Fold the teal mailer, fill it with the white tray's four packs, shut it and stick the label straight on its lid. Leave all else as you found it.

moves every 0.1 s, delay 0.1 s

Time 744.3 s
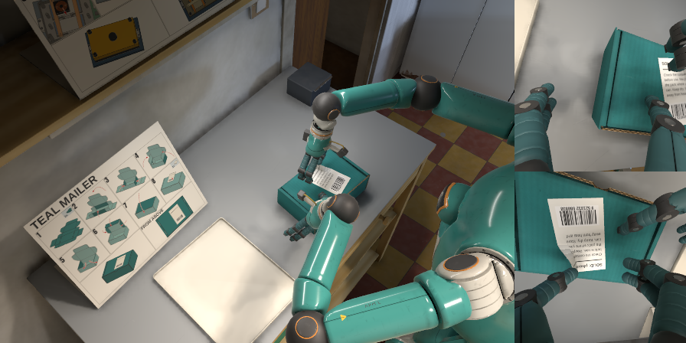C553 R536765448493599488448486415061t500460639i512539640m488538640e610719479 L529776416472585544562481576126t500575645i512427647m488427647e522729321

R500499501491500505500
R501500501491500506500 Lt500497501
R501500502491500506500
R501500502490500505500
R501500502491500505500
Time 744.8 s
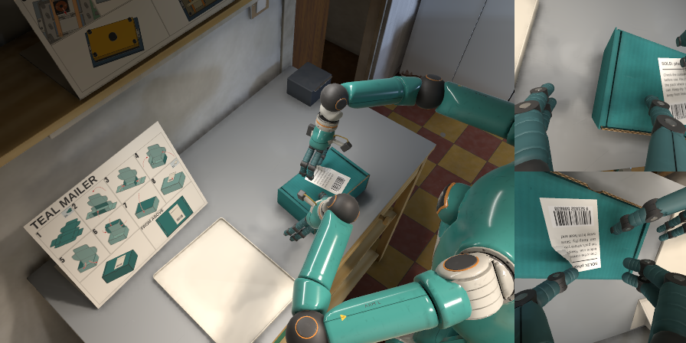C553 R536764448483595473451468419060t500461638i512539640m488538640e616724485 L529776417472585544562481576126t500575645i512427647m488427647e522729321

R501500503491500505500t500498501e513508510
R500498502491500505500t500500501 Lt500496502
R500499502492500505500
R501500502492500505500t500501500
R500499502491500506500
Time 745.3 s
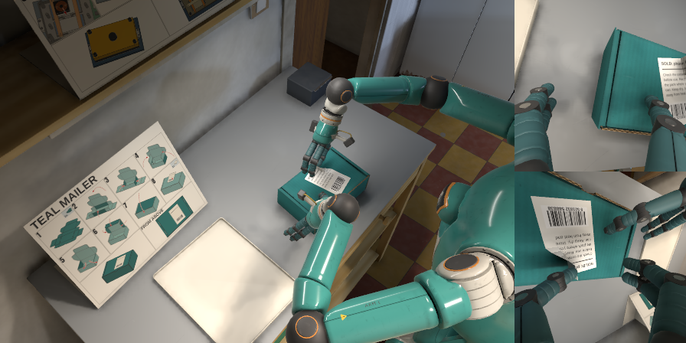C553 R536763448475587458455451426062t500460639i512539640m488538640e622729490 L529776417472585544562481576126t500574645i512427647m488427647e522729321

R500500502491500506500
R501501502492500505500
hold
hold
R499500500
